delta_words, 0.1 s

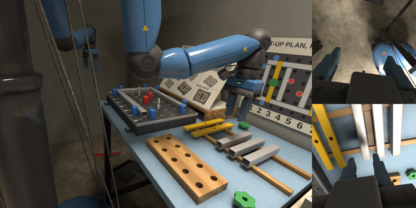R 281 201 512, 0 100 0, 51 0 -86, 37. L -409 199 1121, 0 100 0, 82 0 -58, 94. Base. Camera 331, 3 34 94, 100 -9 0

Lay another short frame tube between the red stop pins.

R right 2 down 3 away 2 tipaway 0 L right 0 B500500500
